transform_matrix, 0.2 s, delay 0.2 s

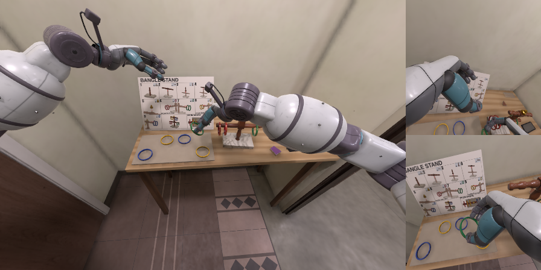R 684 49 170, -3 63 -78, 95 -23 -22, 47, tips 21 24 153, 33 89 154, 8 93 154. L 764 210 366, 15 -81 -57, -98 -18 0, 67, tips 21 -14 153, 34 -102 154, 9 -102 154. Base. Camera 230 6 554, 72 5 -70, 7 -100 0
right matrix: 0.314 0.949 -0.028 0.684 0.743 -0.227 0.629 0.049 0.591 -0.218 -0.777 0.170; gripper: 0.047; thumb: 0.021 0.024 0.153; index: 0.033 0.089 0.154; middle: 0.008 0.093 0.154
left matrix: 0.103 -0.983 0.153 0.764 -0.563 -0.185 -0.806 0.210 0.820 -0.003 -0.572 0.366; gripper: 0.067; thumb: 0.021 -0.014 0.153; index: 0.034 -0.102 0.154; middle: 0.009 -0.102 0.154
base: 0.000 0.000 0.000

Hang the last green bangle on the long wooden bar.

right matrix: 0.402 0.916 0.002 0.680 0.583 -0.258 0.771 -0.056 0.706 -0.308 -0.637 0.177; gripper: 0.032; thumb: 0.022 0.034 0.151; index: 0.033 0.087 0.153; middle: 0.008 0.087 0.153
left matrix: 0.103 -0.983 0.152 0.764 -0.564 -0.184 -0.805 0.210 0.820 -0.003 -0.573 0.366; gripper: 0.068; thumb: 0.021 -0.013 0.153
